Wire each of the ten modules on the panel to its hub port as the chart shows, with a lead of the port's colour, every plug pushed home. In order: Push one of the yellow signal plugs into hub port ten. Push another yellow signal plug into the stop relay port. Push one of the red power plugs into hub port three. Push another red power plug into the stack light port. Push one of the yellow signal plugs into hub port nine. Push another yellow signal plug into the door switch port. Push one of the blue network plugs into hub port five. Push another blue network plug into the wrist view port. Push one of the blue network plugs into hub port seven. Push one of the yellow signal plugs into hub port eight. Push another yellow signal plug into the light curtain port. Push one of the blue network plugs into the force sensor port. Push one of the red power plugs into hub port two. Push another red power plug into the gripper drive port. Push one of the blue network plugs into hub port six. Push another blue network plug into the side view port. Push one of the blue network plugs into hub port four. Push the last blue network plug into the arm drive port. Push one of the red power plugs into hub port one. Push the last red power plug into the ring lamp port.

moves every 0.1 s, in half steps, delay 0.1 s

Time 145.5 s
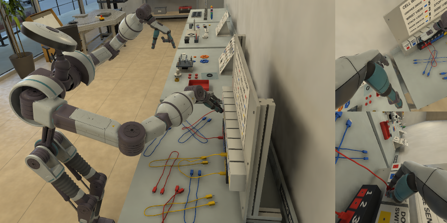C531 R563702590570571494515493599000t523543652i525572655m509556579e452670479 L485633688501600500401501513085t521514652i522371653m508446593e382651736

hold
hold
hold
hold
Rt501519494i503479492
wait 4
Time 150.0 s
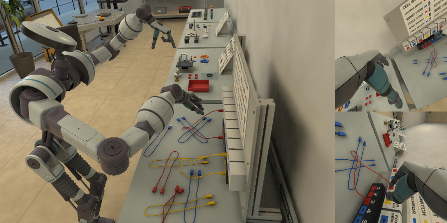C531 R532691569570571495514493599009t521537654i523579655m509554592e437669448 L485633688501600500401501513085t521514652i522371653m508446593e382651736

R424484429
R423486428500500504500
R423484428
R423484428498498504500
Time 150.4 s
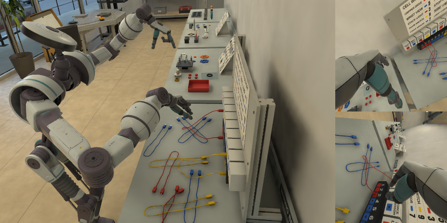C531 R515688554568573495514493599009t521537654i523579655m509554592e423667432 L485633688501600500401501513085t521514652i522371653m508446593e382651736

R423484428498498504500e422472430
R423484428e416468432
R423484428500500504500
R423484428
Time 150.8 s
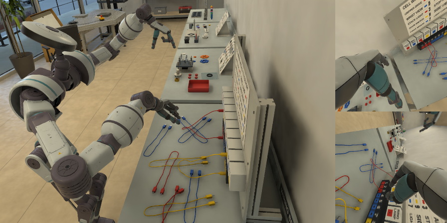C531 R501685541568573496513494599009t521537654i523579655m509554592e407662417 L485633688501600500401501513085t521514652i522371653m508446593e382651736

R423482428
R423484428500500504500
R423486428
R423484426
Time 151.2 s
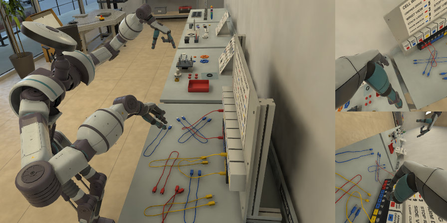C531 R482681523566575496513494599009t521537654i523579655m509554592e385656404 L485633688501600500401501513085t521514652i522371653m508446593e382651736

R424484429500498504500
R430484436
R441488445
R461492461
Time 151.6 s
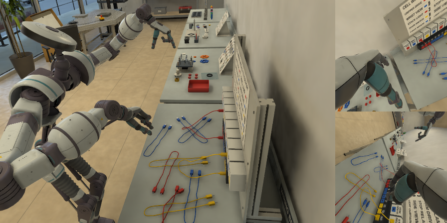C531 R466678508565576496512494599009t521537654i523579655m509554592e359648396 L485633688501600500401501513085t521514652i522371653m508446593e382651736

R476494474
R490498487
hold
hold
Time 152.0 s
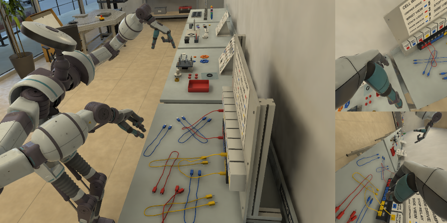C531 R459677502565576497512494599009t521537654i523579655m509554592e347644395 L485633688501600500401501513085t521514652i522371653m508446593e382651736

hold
hold
hold
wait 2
L503502499
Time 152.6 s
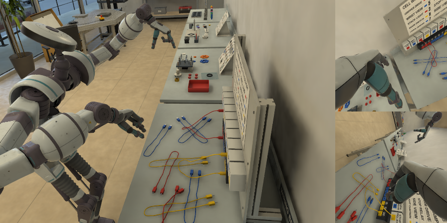C531 R459677502565576496512494599009t521537654i523579655m509554592e347644395 L485633688501600500401501513085t521514652i522371653m508446593e382651736

L505508498
L511520496500502500500
L518532493500506500500e511528494
L526544490500508500500e519538491
